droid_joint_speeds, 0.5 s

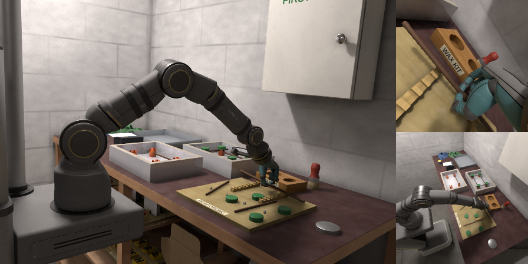R joints 19 47 11 80 -7 13 -9, 648 -99 847, 5 -7 -100, 100 0 5, 0, tips 15 29 90, 16 45 92, 5 37 54. Torso joints 512. Camera -231 -779 1199, 63 76 -17, 78 -63 6

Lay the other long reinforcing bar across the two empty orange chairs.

[-0.15, -0.41, -0.06, 0.13, 0.00, 0.29, 0.16, 1.00, 0.000, 0.000, 0.000, 0.000, 0.000, 0.000, 0.000, 0.000, 0.000, 0.000]
